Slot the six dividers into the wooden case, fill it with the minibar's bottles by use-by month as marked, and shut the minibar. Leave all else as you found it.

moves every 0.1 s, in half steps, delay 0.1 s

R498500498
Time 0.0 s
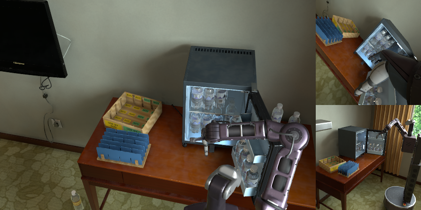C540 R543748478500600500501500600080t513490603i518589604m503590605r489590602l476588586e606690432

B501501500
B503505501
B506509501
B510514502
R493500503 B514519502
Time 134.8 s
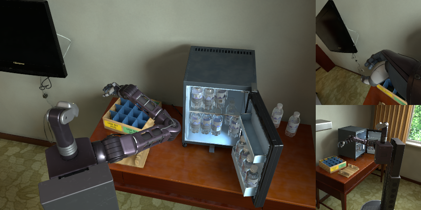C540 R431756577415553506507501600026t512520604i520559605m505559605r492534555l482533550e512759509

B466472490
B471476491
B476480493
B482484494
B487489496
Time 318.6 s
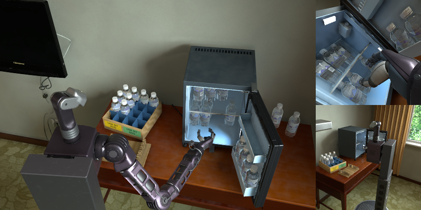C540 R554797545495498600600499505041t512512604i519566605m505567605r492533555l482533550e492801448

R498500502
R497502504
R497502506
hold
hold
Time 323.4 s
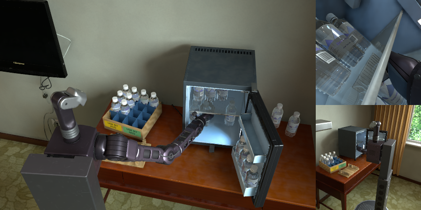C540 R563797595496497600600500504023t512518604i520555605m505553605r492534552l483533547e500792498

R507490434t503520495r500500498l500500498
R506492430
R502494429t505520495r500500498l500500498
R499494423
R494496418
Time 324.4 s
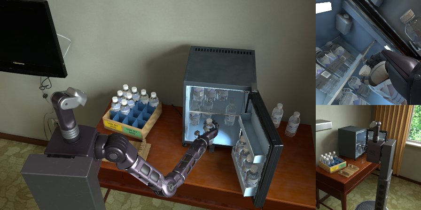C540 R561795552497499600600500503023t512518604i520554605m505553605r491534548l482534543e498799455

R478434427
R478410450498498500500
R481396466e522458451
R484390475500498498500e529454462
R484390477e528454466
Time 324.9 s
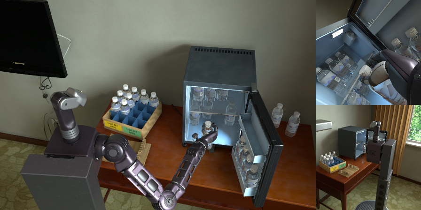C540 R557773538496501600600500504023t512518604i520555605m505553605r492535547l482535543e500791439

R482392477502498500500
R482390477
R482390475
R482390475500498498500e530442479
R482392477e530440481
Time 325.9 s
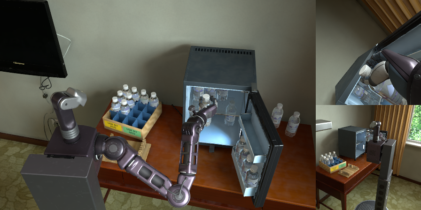C540 R548717525493501600600500507023t512518604i520555605m505553605r492535547l482535543e515765434

R485418483
R490440488502498500500
R493468495
R496488499
hold
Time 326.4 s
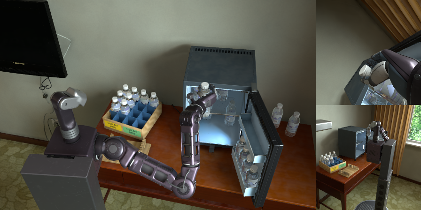C540 R546705522492500600600500508023t512518604i520555605m505553605r492535547l482535543e519760438

hold
hold
hold
hold
R497498504
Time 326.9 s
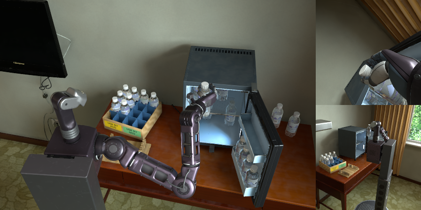C540 R547705522492500600600500508023t512518604i520555605m505553605r492535547l482535543e519760438

hold
hold
R496498501
hold
hold
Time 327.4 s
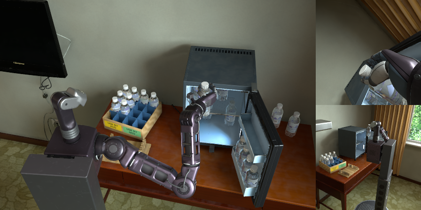C540 R547705522492500600600500508023t512518604i520555605m505553605r492535547l482535543e519760438

R486514514500494498500
R471530530500486498500
R456548543502478500500t505520494r500501499
R448560554502472500500e486522487
R443566559502470500500e488520490
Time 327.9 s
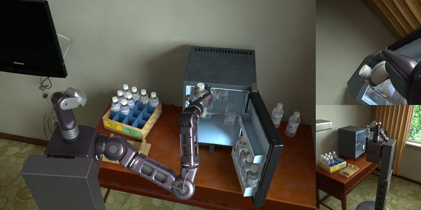C540 R540712528481499598598499519023t512518604i520555605m505553605r492536547l482535543e517764437

R441568559502470500500e491518494
R441568559502468500500
R441568559502468500500
R441566563502472500500
R440564565502474500500
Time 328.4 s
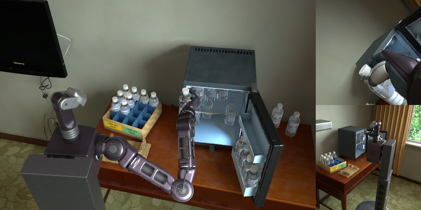C540 R525730544455497589589499545023t513518604i520555605m505553605r492536547l482535542e516768438

R442562569500478500500
R441560571500482500500
R441558575502486498500
R442554577502488498500t502520495
R444552578500492500500
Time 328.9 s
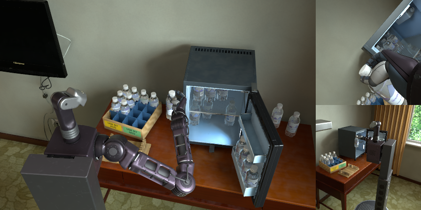C540 R508747563440495580580498560023t513518604i520555605m505553605r492536547l482535542e517775452

R444550578500494500500
R442550579502494500500
R442550579502494500500
R444548580500494498500
R444548580500494498500
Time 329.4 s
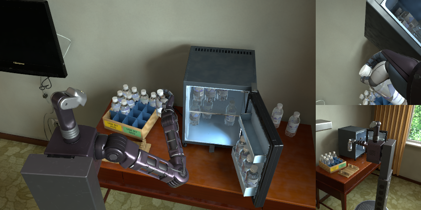C540 R495760582436493576577497564023t512518604i520555605m505553605r492536547l482535542e510789473

R442550579502494500500
R442550577502496500500
R444548578500496498500
R444548578500494498500
R444546578
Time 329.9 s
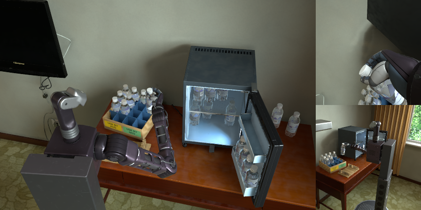C540 R479774604431492572572496569023t512518604i520555605m505553605r492536547l482535542e498796492

R449542575502496500500
R454534567
R462524558
R467516551
R472512544
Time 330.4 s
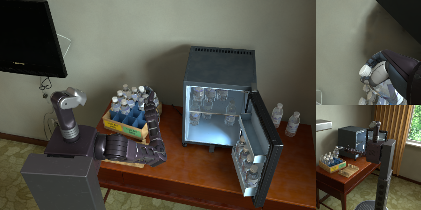C540 R468783621430491570571495570023t512518604i520555605m505553605r492536547l482535542e487795508

R478508535
R482506525
R490500512
hold
hold
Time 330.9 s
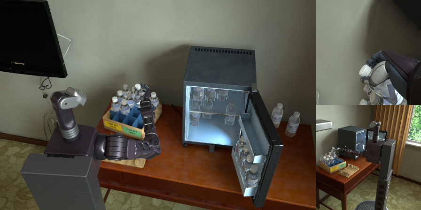C540 R465784627430491571571495570023t512518604i520555605m505553605r492536547l482535542e483793514

hold
hold
hold
hold
R499496496
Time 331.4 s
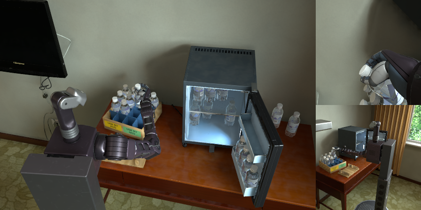C540 R465784627430492571571495570023t512518604i520555605m505553605r492536547l482535542e483794514

hold
hold
R496496497
hold
hold
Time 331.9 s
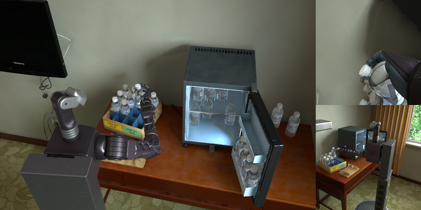C540 R465784627430492571571496570023t512518604i520555605m505553605r492536547l482535542e483794513

R496498497
R496500497
R494502499
R494502499
R494502499
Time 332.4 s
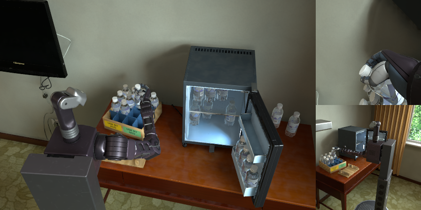C540 R464785627430492571571496570023t512518604i520555605m505553605r492536547l482535542e482794513

R494504497
R494504497
R497506495t505520495i499489497
R497506493
R499508492
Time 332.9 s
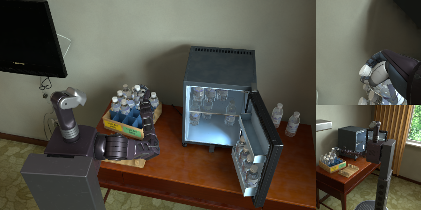C540 R464787627430492571571495570023t512518604i520555605m505553605r492536547l482535542e482795513

R499506494
R499510494
R499512494t502520495
R498498500500500500500
R496498501498500500500t500519495i498488496
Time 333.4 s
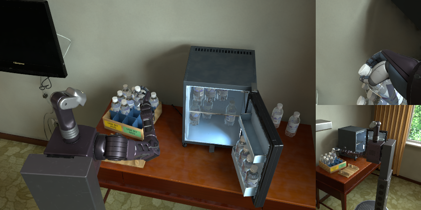C540 R464788626430491571571495570023t514519604i520556606m505553605r492536547l482535542e482795512

R496498501
hold
hold
hold
R496494499
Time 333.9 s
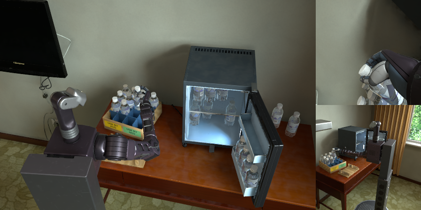C540 R464788626430491571571495570023t513518604i520555605m505553605r492536547l482535542e482795513

R496488499
R498484498
R498480498
hold
hold
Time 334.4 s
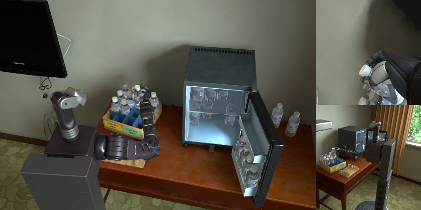C540 R464785626430492571571496570023t511518604i520555605m505553605r492536547l482535542e482795513

hold
hold
hold
R496498499
hold
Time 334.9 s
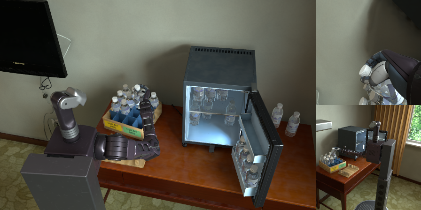C540 R464786626430492571571496570023t511518604i520555605m505553605r492536547l482535542e482795513

R496500501
hold
R496500499
R498502498
R499506496
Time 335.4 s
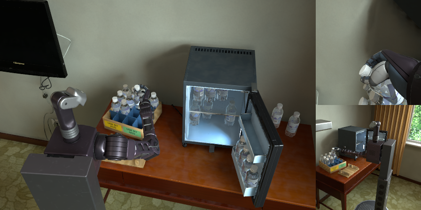C540 R464787627430492571571495570023t511518604i520555605m505553605r492536547l482535542e482795513

R499508494
R499508492
R499508492
R499508494
R499506494
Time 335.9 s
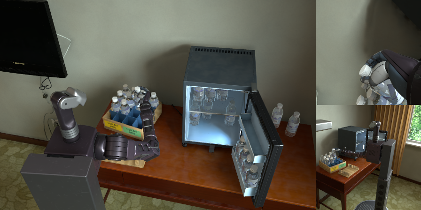C540 R464789626430492571571496570023t511518604i520555605m505553605r492536547l482535542e482795512

Rt504520495
hold
hold
R498510510494500501500
R499524520487500504500
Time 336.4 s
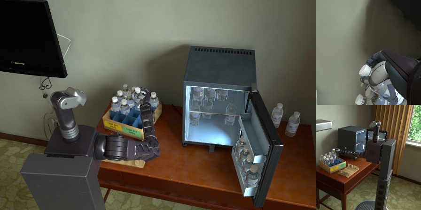C540 R464791626430492571571497570023t512518604i520555605m505553605r492536547l482535542e482795512

R499540518487500504500
R498550512490500500500
R499558504
R498556500498500500500
R498546498
